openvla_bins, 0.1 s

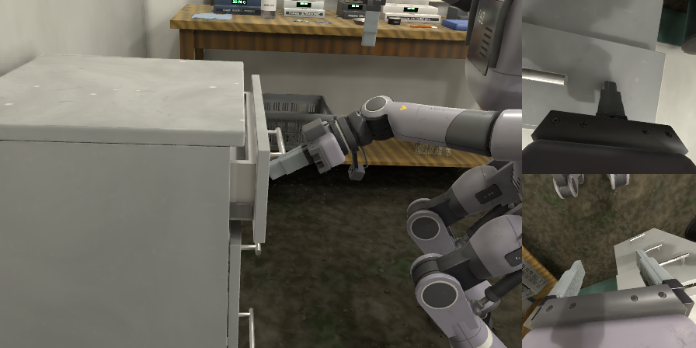R 247 -315 1055, -5 90 43, -22 41 -89, 94. L 24 -8 837, -89 43 18, 3 44 -90, 0. Camera 407, 5 -90 -43

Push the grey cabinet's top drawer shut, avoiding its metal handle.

128 128 128 128 128 128 255 122 128 128 128 128 128 0
